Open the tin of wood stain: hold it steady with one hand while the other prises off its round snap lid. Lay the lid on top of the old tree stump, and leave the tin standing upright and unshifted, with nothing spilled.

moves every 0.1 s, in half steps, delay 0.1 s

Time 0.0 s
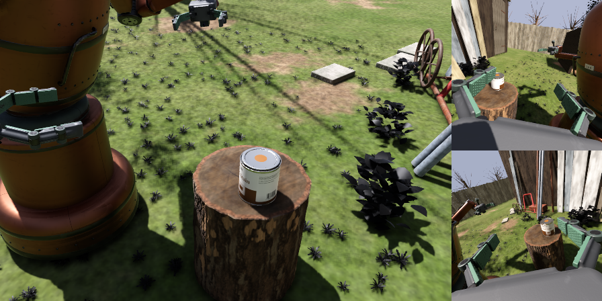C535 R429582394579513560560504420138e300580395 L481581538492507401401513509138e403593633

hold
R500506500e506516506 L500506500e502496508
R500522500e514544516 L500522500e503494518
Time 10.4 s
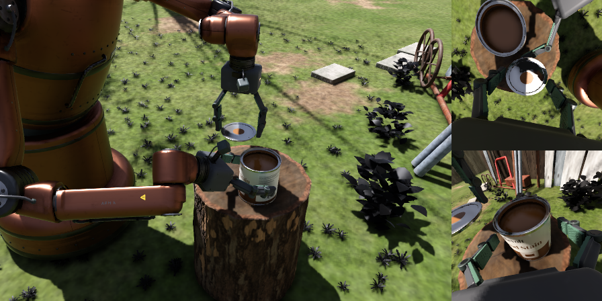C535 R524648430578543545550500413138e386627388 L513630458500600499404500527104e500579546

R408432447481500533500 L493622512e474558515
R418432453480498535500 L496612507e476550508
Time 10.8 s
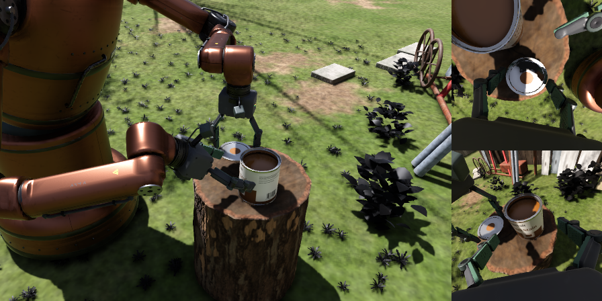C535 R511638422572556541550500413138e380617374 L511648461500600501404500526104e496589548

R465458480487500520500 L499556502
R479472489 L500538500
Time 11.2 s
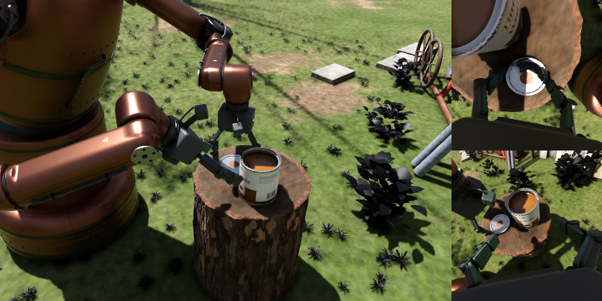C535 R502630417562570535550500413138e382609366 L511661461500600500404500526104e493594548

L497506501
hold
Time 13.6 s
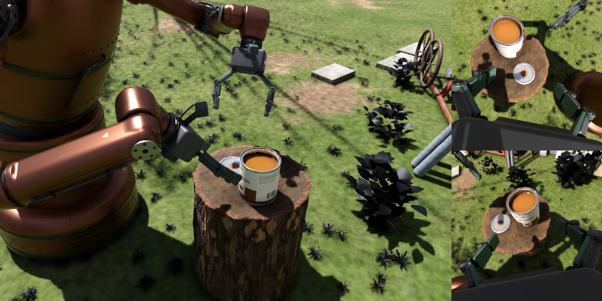C535 R502629417561571535550500413138e383608366 L515624473486584448403500526138e489591587

hold
hold
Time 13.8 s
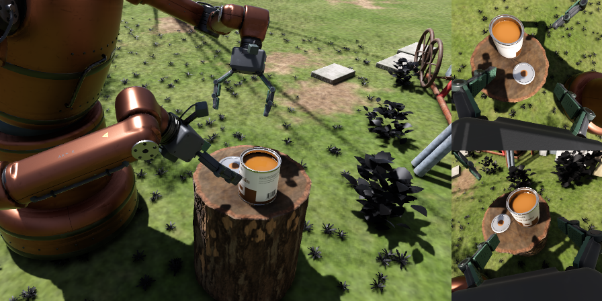C535 R502629417561571535550500413138e383608366 L514625473486584447403500526138e489591588

hold
hold
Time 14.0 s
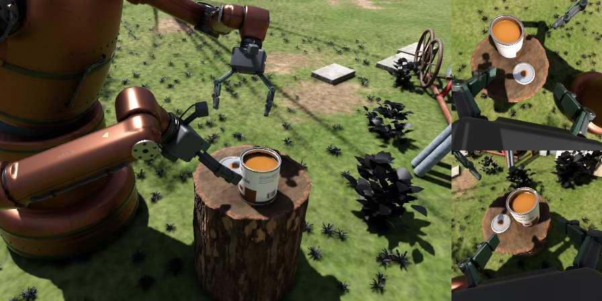C535 R502629417561571535550500413138e383608366 L515625473486584447403500526138e489591588

hold
hold
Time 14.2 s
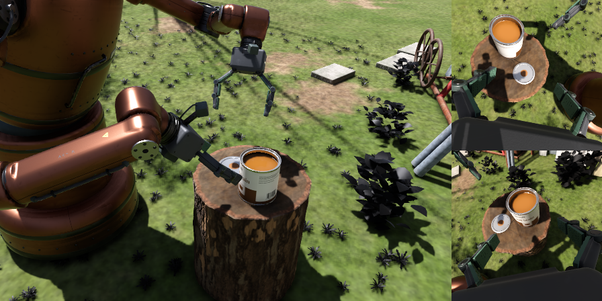C535 R502629417561571535550500413138e383608365 L515625473486584447403500526138e489591588

hold
hold
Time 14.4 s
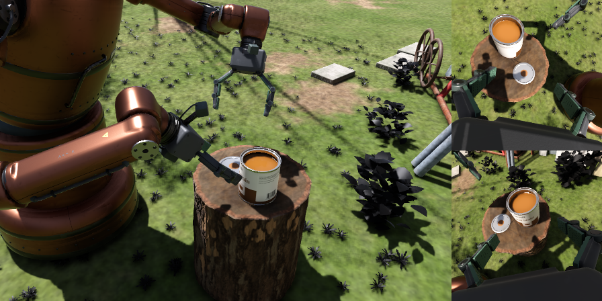C535 R502629417561571535550500413138e383608365 L515625473486584447403500526138e489591588

done
